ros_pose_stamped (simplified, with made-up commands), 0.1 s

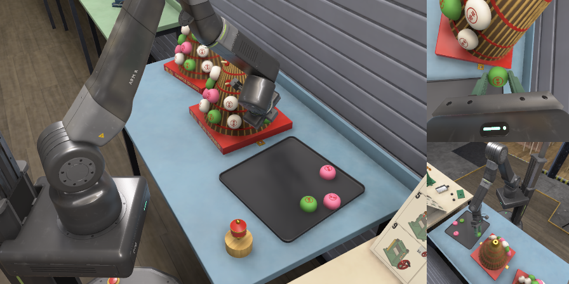R 488 362 136, 14 64 -76, 60 56 58, 44. Base. Camera 434 -615 864, -8 76 -65, 100 6 -6
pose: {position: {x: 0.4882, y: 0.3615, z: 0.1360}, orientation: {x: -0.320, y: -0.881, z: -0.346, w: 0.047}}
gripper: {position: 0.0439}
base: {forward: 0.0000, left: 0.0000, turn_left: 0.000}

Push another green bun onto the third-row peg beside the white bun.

pose: {position: {x: 0.4482, y: 0.3804, z: 0.1647}, orientation: {x: -0.442, y: -0.790, z: -0.411, w: 0.110}}
gripper: {position: 0.0344}
base: {forward: 0.0000, left: 0.0000, turn_left: -0.001}
